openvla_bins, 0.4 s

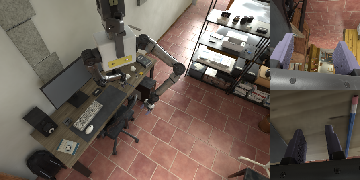R -137 -60 1960, 7 63 78, 55 -67 50, 35. L 91 195 1508, -49 77 41, 59 64 -49, 70. Base. Camera 2317, -1 -60 -80

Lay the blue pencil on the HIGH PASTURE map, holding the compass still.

128 113 108 128 128 128 95 128 128 128 128 128 128 190 128 128 128
